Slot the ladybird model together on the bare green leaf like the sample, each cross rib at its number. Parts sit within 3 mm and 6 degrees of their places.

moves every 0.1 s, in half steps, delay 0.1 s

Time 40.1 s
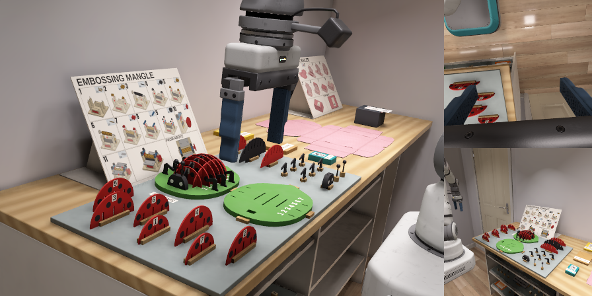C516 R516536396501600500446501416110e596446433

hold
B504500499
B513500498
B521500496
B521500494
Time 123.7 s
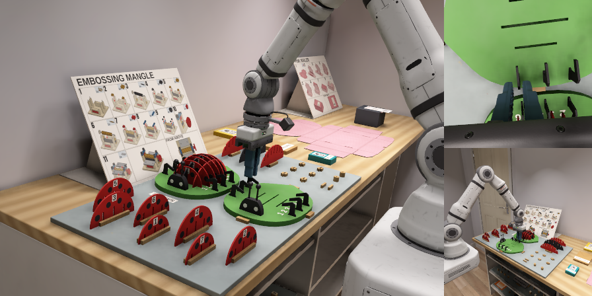C516 R530593537501600499443500418012e569464493

R518448556500548500527
R523464575500556500500
R527476583500560500500
R529486588500560500500
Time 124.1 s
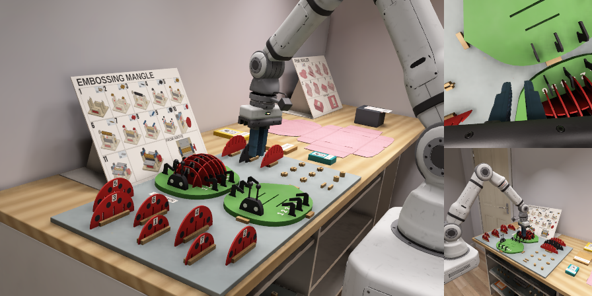C516 R534584549501600499418500442021e574462493

R528490590500560500500
R528496590500560500500
R528498590503560499500
R530502590503560499500
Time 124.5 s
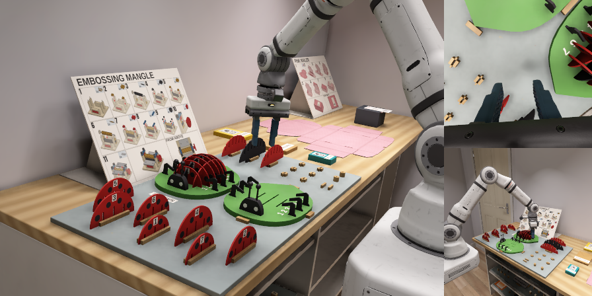C516 R539582567500600498402500482039e576466502

R528502590500560500500
R528506590500560500500
R529508588503558499500
R526512578503554499500
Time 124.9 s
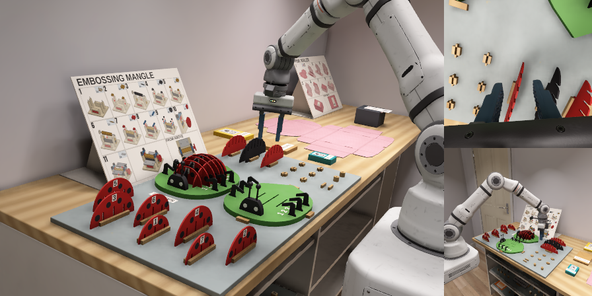C516 R545583585500600499403501524039e578474512

R520514565500546500500
R514518544500534500500
R508518524502522501500
R503512510
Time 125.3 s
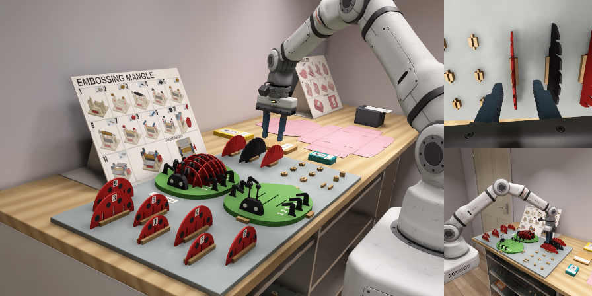C516 R549586597501600499414501551039e579483521

hold
R500500500500500500500
hold
R503500499500500500480
R505508498
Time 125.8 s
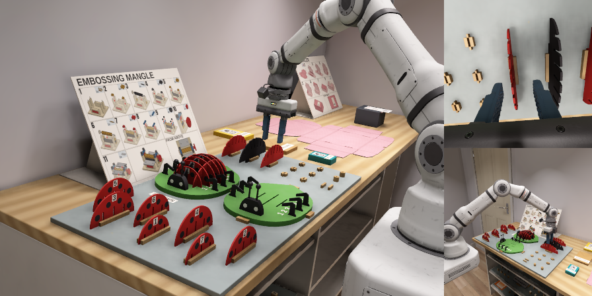C516 R549587598500600499416501554039e579484522

R510518495
R511530493
R511538493
R505534498
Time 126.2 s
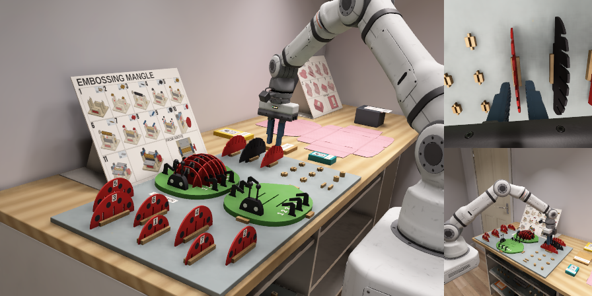C516 R551590597500600499416501554019e580485522

R501524498500500500481
R500512500
R501506498
hold
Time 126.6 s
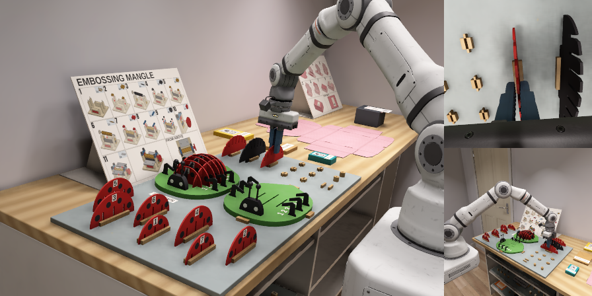C516 R551596597500600499416501554003e579487524

hold
R501492498
R501480496
R501470485
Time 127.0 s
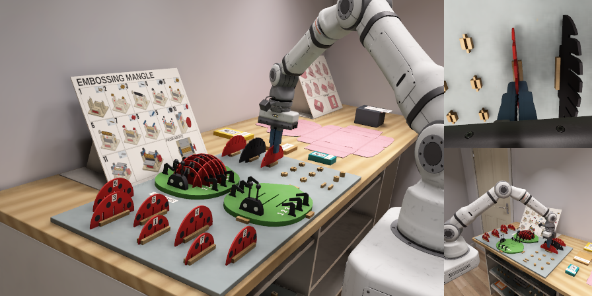C516 R551595597500600499416500554002e579486524

R500470470
R498476444
R496484419
R496490396
